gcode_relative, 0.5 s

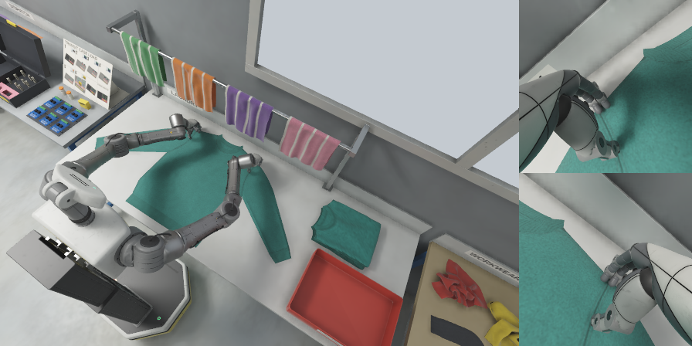R 863 -211 24, 0 0 -100, 100 2 0, 55, tips 13 15 134, 24 86 135, 6 87 135, -11 87 131. L 853 230 23, -1 0 -100, -100 -2 1, 55, tips 13 -15 134, 25 -87 135, 6 -87 135, -11 -87 131. Base. Camera 4 -628 1461, 50 21 -84, 53 -84 11

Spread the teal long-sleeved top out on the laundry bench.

T1 G91 G1 X0.4 Y0.3 Z-7.7 A0.0 B0.0 C0.0 S55.4
T2 G91 G1 X-0.5 Y-0.1 Z-8.2
